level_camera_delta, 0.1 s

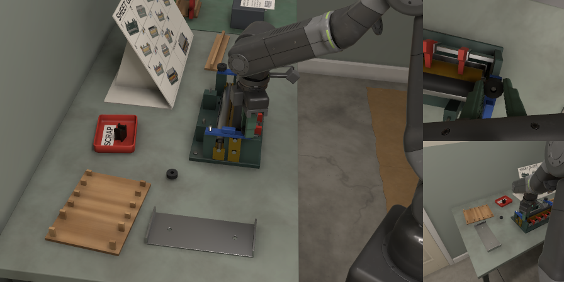R 124 789 1029, 0 100 0, 20 1 -98, 25. Base. Camera 901, 3 63 78, 100 -5 0

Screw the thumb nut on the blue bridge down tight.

R499500499499546500510 B500500500
